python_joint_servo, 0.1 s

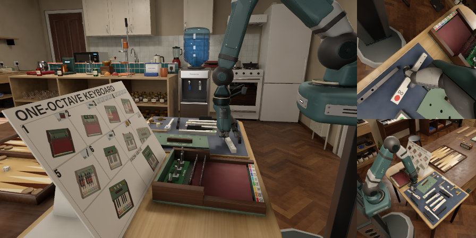R joints -8 36 131 14 -98, 399 14 41, 17 -58 -80, -22 77 -60, 0, tips 64 62 102, 21 49 123, 5 40 64. Torso joints 635. Base. Camera 254 828 341, 37 -89 -28, -92 -38 -1
arm.servo_j([-0.144, 0.624, 2.281, 0.237, -1.707])
arm.gripper.move(0.000)
arm.move_thumb(0.064, 0.062, 0.102)
arm.move_index(0.021, 0.049, 0.123)
arm.move_middle(0.005, 0.040, 0.064)
torso.move(0.635)
base.move(0.000, 0.000, 0.000)

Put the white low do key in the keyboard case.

arm.servo_j([-0.145, 0.673, 2.270, 0.197, -1.707])
arm.move_thumb(0.064, 0.061, 0.103)
